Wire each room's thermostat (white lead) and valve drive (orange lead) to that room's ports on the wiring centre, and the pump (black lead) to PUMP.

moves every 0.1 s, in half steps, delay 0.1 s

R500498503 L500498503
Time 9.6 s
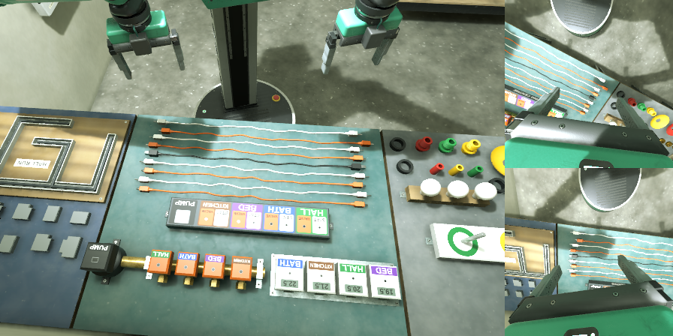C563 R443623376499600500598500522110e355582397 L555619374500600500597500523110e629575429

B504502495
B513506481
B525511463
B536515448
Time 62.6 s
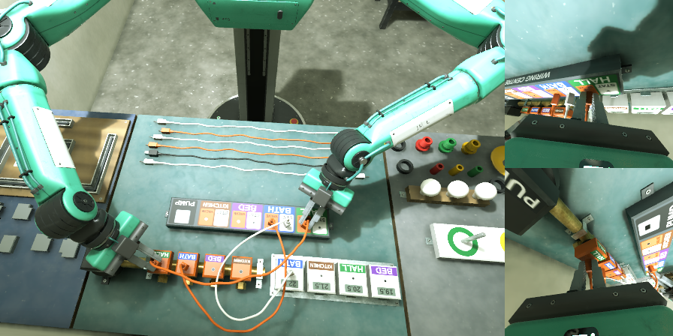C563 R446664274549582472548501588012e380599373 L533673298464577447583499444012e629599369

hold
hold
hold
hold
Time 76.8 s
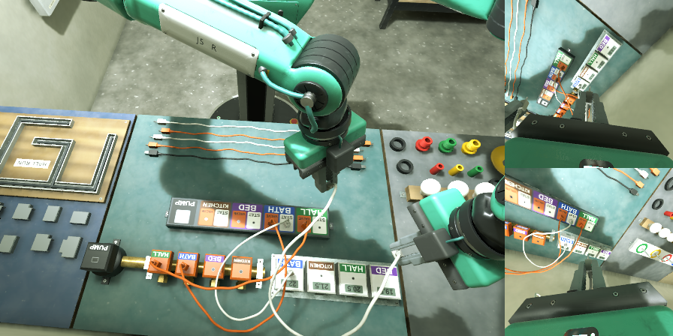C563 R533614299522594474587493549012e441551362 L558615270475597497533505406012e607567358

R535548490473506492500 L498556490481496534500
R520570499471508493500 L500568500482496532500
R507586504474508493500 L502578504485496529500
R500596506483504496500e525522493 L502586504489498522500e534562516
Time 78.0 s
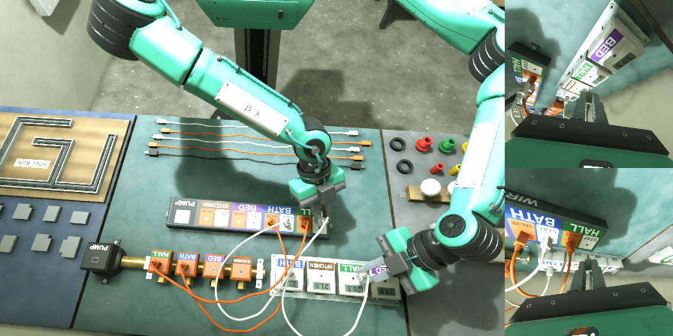C563 R540663298525582449590500544012e450572356 L558662267446582480535500406012e623598364

R496510502 L496506502
R497504503 L497502503
hold
hold
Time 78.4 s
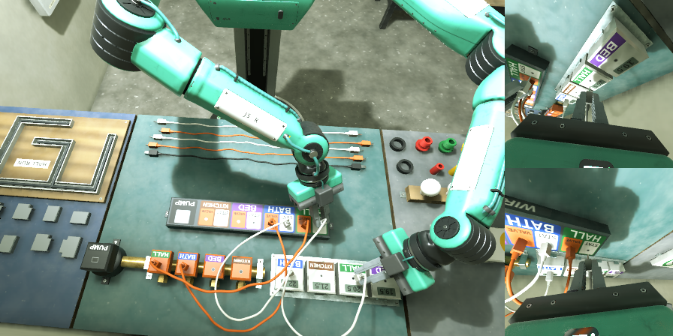C563 R540666298525582449590500543012e449577355 L558664267446582480535500406012e622600364

hold
hold
hold
hold
R497498503
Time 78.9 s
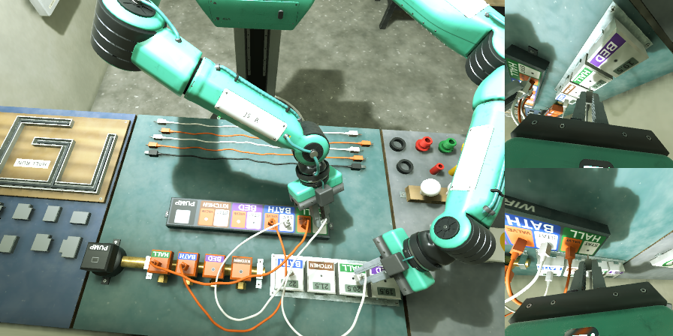C563 R540666298525582449590500543012e449577355 L558664267446582480535500406012e622600364

hold
L497496503
hold
R497496503
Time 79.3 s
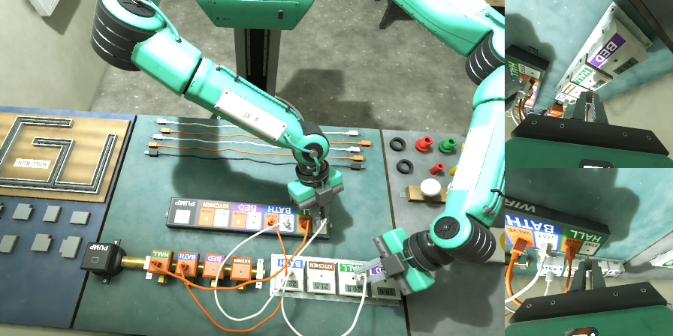C563 R540666298525582449590500543012e449577355 L558664267446582480535500406012e622600364

hold
hold
R499504502 L499508504497500503500
R500510503 L500516506
R500514503 L502518504499500504500
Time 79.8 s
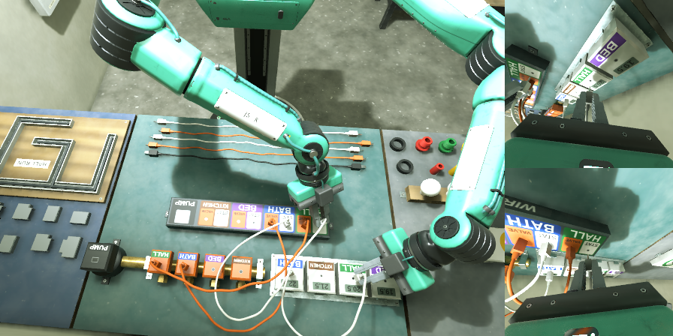C563 R540666298525582449590500543012e449577355 L558664268445581479535500406012e622600364

R500512503 L499512502
R497514503 L497516503
R497518503 L497518503
R497522503 L497520503
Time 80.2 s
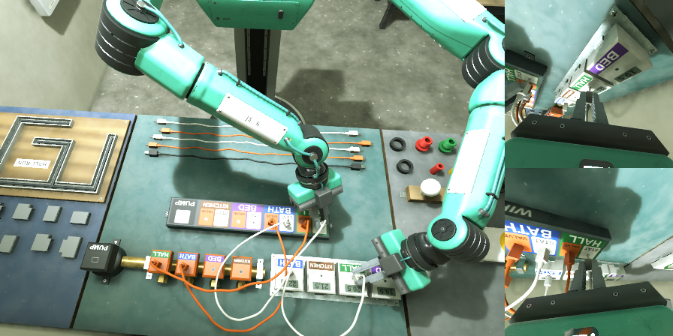C563 R541669298525582449590500544012e450580355 L558668268444580479535500406012e623603364

R497526503 L497524503
R497528503 L497528503
R499536502 L497532503e487510491
R499534502e505536497 L497530503503500497500
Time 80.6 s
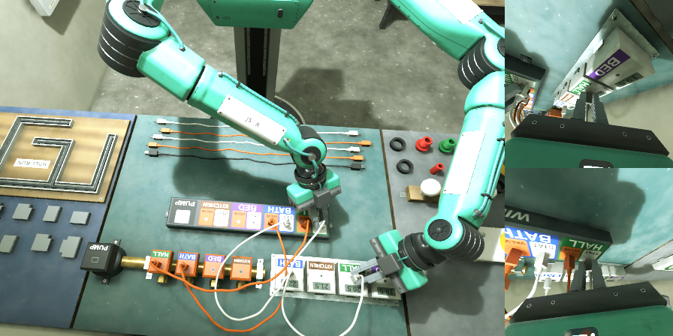C563 R541671298525581447590500544012e450582354 L558671268443579478535499407012e622605364

L497528503
R497520503 L497522503
R497512503e497520497 L497514503
R497504503 L497506503
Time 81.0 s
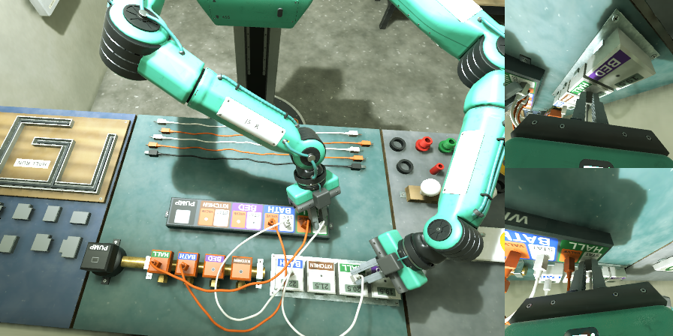C563 R541672298525581447590500543012e450584354 L558671268443579477536499407012e622605364

R497498503 L497500503
R497496503502500501500 L499498504
R497494503 L499496504
L499494504
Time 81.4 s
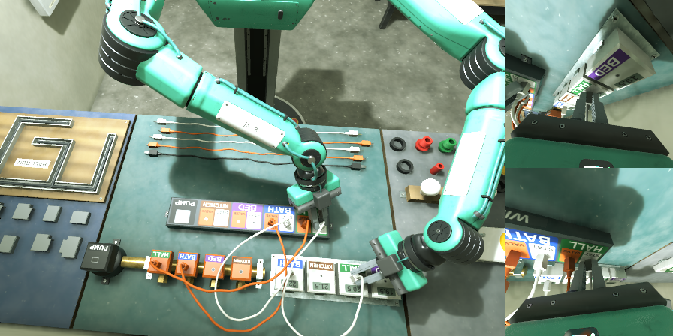C563 R541672298525582449590500544012e448585354 L558671268444580479535500406012e622604364

hold
hold
R497494503500500500510 L497494503500500500510
hold
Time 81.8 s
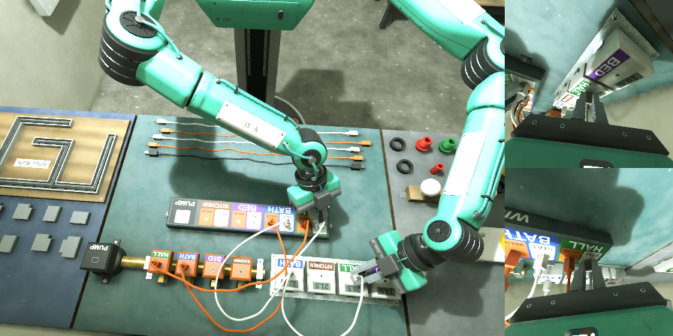C563 R541672298525582449590500544012e448585354 L558671268444580479535500407012e622603364

hold
R497498503
R495492506 L503494503
R493480515 L509484505
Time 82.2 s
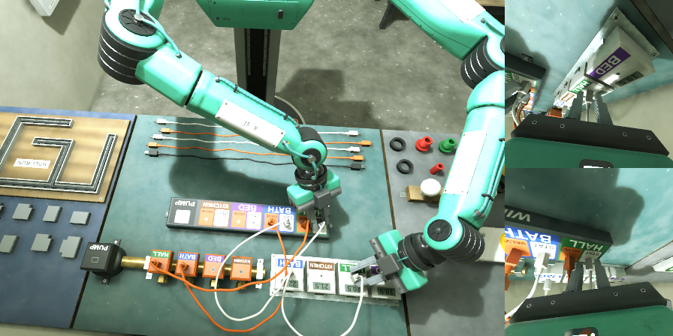C563 R540671298525582449590500544022e448584354 L558670268444580479536500407022e622603364

R486460525 L518468513
R478438537 L527454518
R468422543503498505500e467438508 L530442523501502493500
R456412541508492512500e463428513 L526432531502504486500
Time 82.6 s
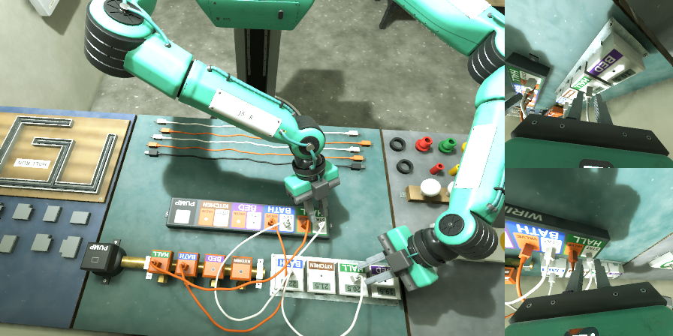C563 R537662303524582449590500544022e441574355 L563663270445580479536500407022e628599368

R449416538514488520500e466432515 L518432537504506477500
R440428535517484526500e468444515 L511440539505506470500
R434448536520482528500e470460513 L504448541505506464500
R426470536522482530500e467474511 L500456545505508464500
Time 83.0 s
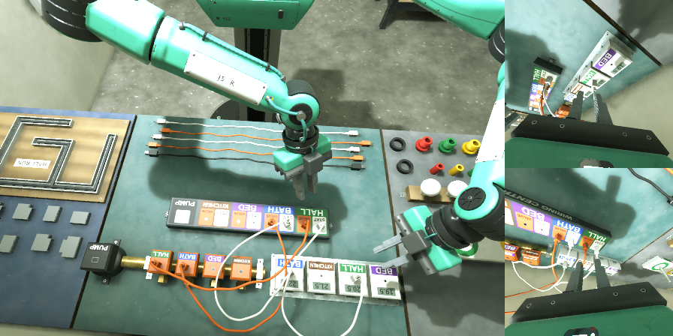C563 R526646311516590459585509552022e433561358 L567650277459590483532496405022e630587370

R419486541521482531500e469484508 L499464552506508466500
R416496541521482531500e469488508 L500476558506506466500
R416500541521482531500e471490506 L499488562506506466500e490460499
R416500541522482530500e473492506 L498496567506508466500
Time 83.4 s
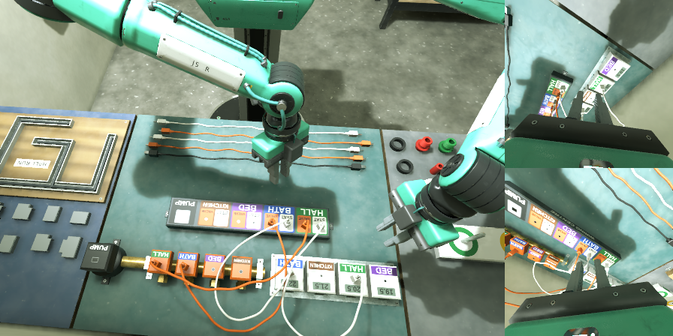C563 R512643318502596472575517563022e428558360 L567644286479597487526492404022e630579371

R416500541522484530500e475492507 L498498567505508464500
R414500541521484531500e478492507 L499500565505508464500
R414498541519482530500e478492507 L499498565506508466500
R415498540519482530500e481492507 L499498565506506466500
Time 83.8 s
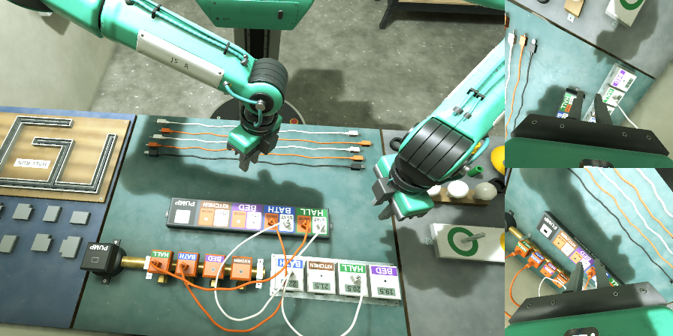C563 R495643326483598486562522575022e422555362 L567644300504599491518490402022e629572371

R415500540521482531500e483494507 L499502565506506466500
R416498538521482531500e483492507 L497506564506506466500
R416498538521484531500e483492507 L499512562507508464500
R416498538519484530500e486494507 L498520560507508464500
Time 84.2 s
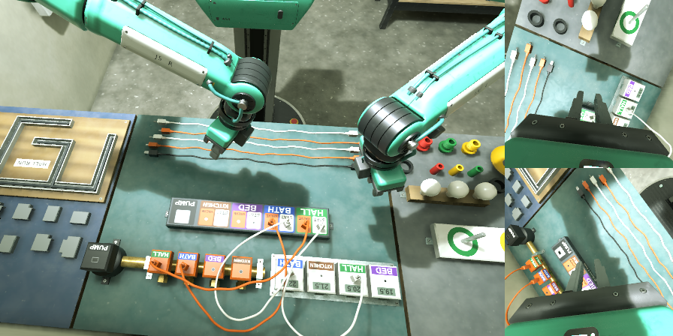C563 R477643334464593496547522586022e417552364 L567644313528596494511490401022e624567369

R416506538520484528500e488498505 L500528555506506466500
R420514537520482528500 L499532552505506464500
R426526534521482531500 L499534550505508464500
R431538530519482530500 L499534550506508466500
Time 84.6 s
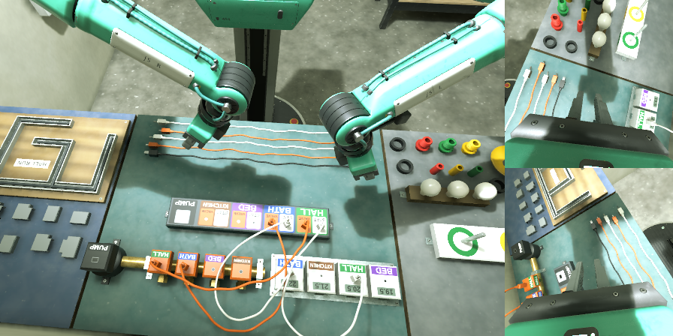C563 R460645342445584503531517594022e414551366 L567650325552585495504492400022e616566364

R434546527519482530500 L499534550506506466500
R435548529519482530500e521532482 L498534548505506467500
R438556528518484529500e523536480 L497542546503506469500
R437568530517486526500e520550477 L499554544505506470500
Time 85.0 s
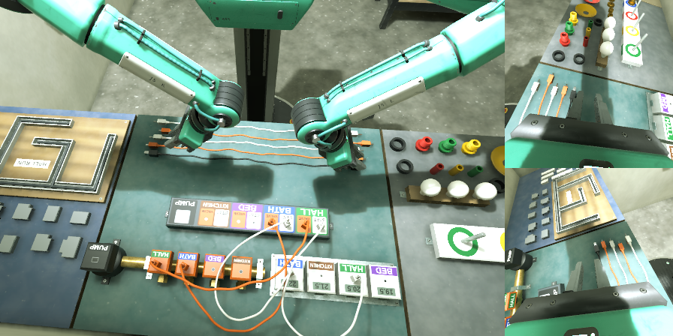C563 R444655349426567506514507599022e417559362 L567659336573568495496496400022e601570354

R446574525513490519500 L498560536506504478500
R463572515505494510500 L497556524502502489500
R480560511 L500546516
R491542508500500500500 L498532511
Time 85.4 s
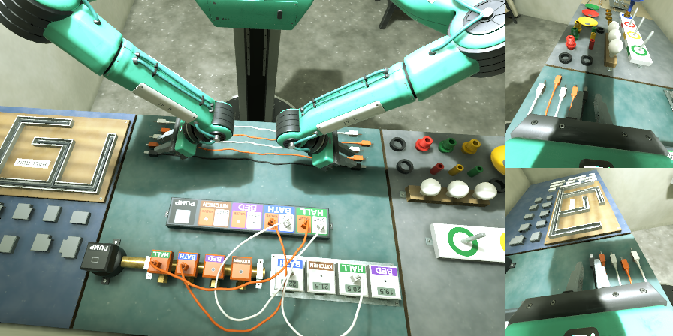C563 R434671353418558505507500600022e419570358 L567671342582557494493499400022e592580349

R496524505500500500500 L499518507
R497510503e494520498
R499504502e489516498 L500502503e494498500
hold
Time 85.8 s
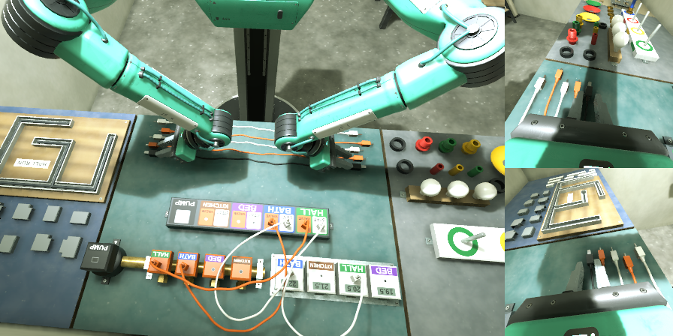C563 R433676353418557506507500600022e418574357 L567675343582557494493499400022e592582349

hold
hold
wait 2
L500498500
R502498501
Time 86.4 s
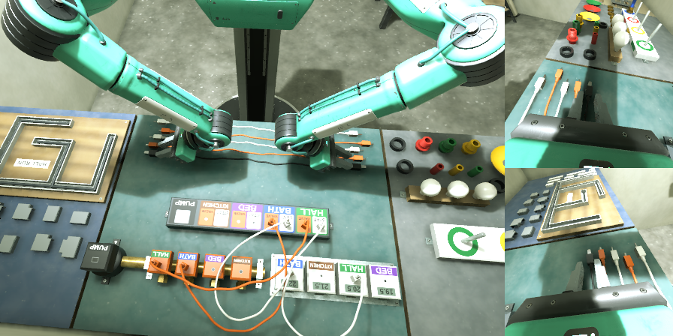C563 R433676353418558505507500600022e417574357 L567675343582558494493499400022e591581349

L502498501
hold
hold
hold
R486508504 L514506499501500498500
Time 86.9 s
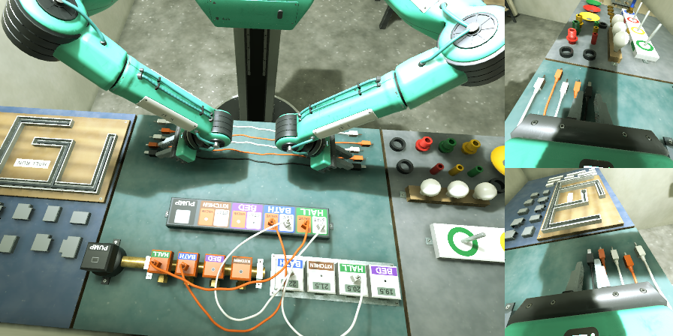C563 R434676353418558505507500600022e418574357 L567675343582558494493499400022e592581349

R472516505502502501500 L527516497
R468522506e469530502 L531522498
R473524503e459540504 L524522500
R482518503e470534503 L516518500
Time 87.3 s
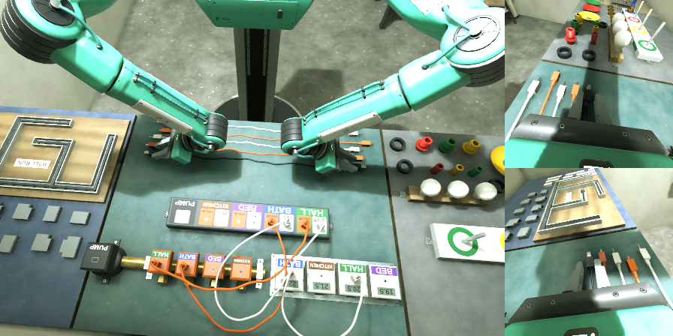C563 R429679354418557507508499600022e414577358 L572678342582557495493500400022e594583350

R490510502e492516501 L507510501
Re497506500 L503502503
R500500503
hold
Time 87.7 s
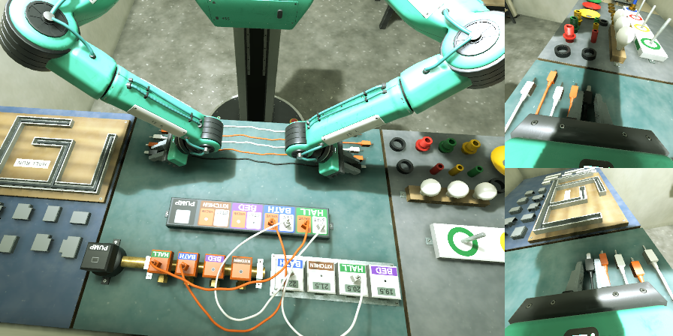C563 R427682354418557507508500600022e410581358 L574681342582557494493500400022e595584350

R500500503500500500478 L499498502500502500478
hold
hold
hold
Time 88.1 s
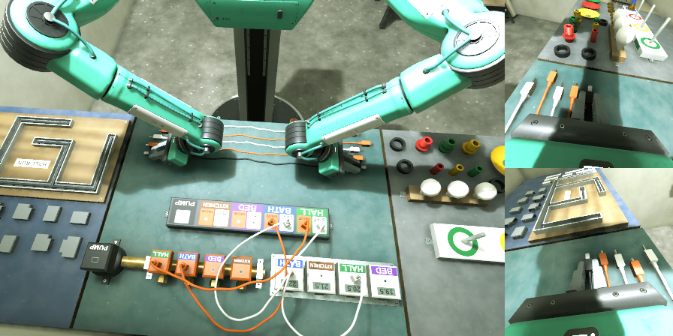C563 R427682354418557507508500600014e410581358 L574681342582557494492500400014e595584350

L500498503
R502492501 L499488502
R502482501 L496474502
R504464501500502497500 L489450501500498503500
R510448501500504494500 L483430501500496506500
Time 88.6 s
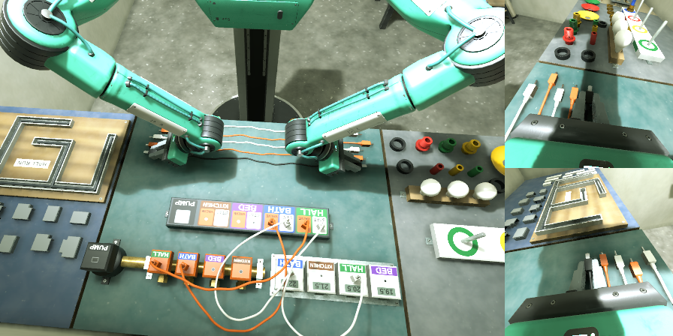C563 R427679354418557507508499600014e410580358 L573677342582557494492500400014e596583350

R511432496498510490500e478450516 L473412498501490508500e512444513
R509426492499514486500e470444522 L464406493502486513500e512442516
R504426480500518482500 L452406485503482521500e514448517
R500430473501520477500 L445414481505478525500e520460517
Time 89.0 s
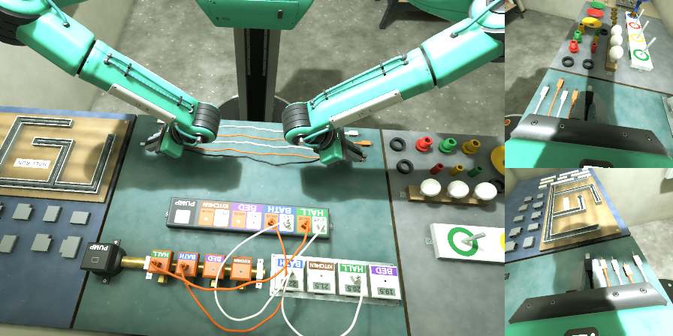C563 R429665352424564512515499599014e405570362 L567659340577564501500501400014e599572353

R495432464503522476500 L443418477506476529500e514468515
R490438460504522474500 L443424477508478531500e511474512
R488440455504522474500 L443424477506480532500e506478511
R487442454505520476500 L440422477506480532500e503482508
